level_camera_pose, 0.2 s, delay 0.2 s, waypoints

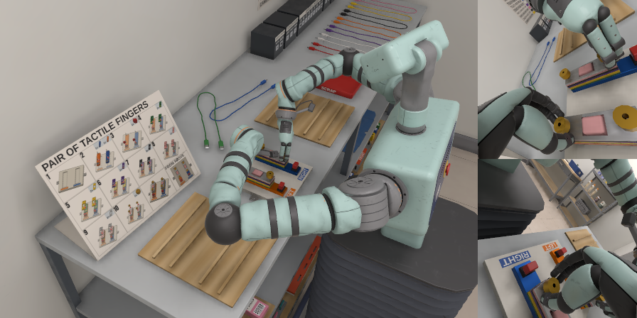R 159 928 1033, 0 100 1, -17 1 -99, 26, tips 12 20 104, 17 58 105, 3 58 105. L 34 929 982, 0 100 -1, 10 -1 -99, 25, tips 13 -21 104, 17 -58 105, 3 -58 105. Base. Camera 1847, 1 68 74, 100 -1 0
R540732508500600501483501401026t500500500i500500500m500500500 L509732496500600499510499401025t500500500i500500500m500500500 B500500500

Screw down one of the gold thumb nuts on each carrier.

R539732508500600500550500413026i500501500 L508732496500600500571501429026
